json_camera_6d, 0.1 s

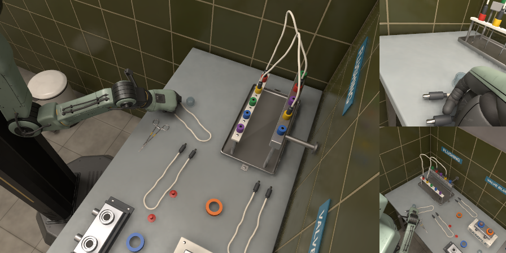R -99 -88 1151, -5 21 98, 99 -10 7, 11, tips 22 35 129, 23 78 131, 8 52 90, -13 48 80. Base. Camera 1770, 0 -55 -83
{"arm": {"position": [-0.099, -0.088, 1.151], "rotation": [-0.117, -0.973, 0.198, 0.992, -0.104, 0.073], "gripper": 0.011, "thumb": [0.022, 0.035, 0.129], "index": [0.023, 0.078, 0.131], "middle": [0.008, 0.052, 0.090], "ring": [-0.013, 0.048, 0.080]}, "base": [0.000, 0.000, 0.000]}

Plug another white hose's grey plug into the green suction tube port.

{"arm": {"position": [-0.096, -0.087, 1.152], "rotation": [-0.118, -0.973, 0.198, 0.992, -0.105, 0.073], "gripper": 0.007, "thumb": [0.022, 0.037, 0.129], "index": [0.024, 0.073, 0.131], "middle": [0.008, 0.052, 0.090], "ring": [-0.013, 0.048, 0.080]}, "base": [0.000, 0.000, 0.000]}
